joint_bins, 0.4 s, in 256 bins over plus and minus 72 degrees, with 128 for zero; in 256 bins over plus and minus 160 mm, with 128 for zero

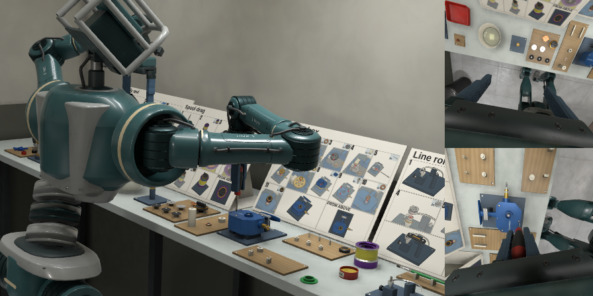R joints 89 35 -80 113 -87 99 -32, 396 -107 944, 0 0 -100, -94 -34 0, 20. L joints 144 62 -107 114 -54 108 -126, 330 276 1131, 0 0 -100, 0 -100 0, 110. Torso joints 331. Base. Camera -811 -1435 1416, 64 74 -20, 76 -64 5

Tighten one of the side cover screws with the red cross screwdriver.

126 128 130 129 127 129 48 1 128 128 128 128 128 128 128 255 128 128 128 128
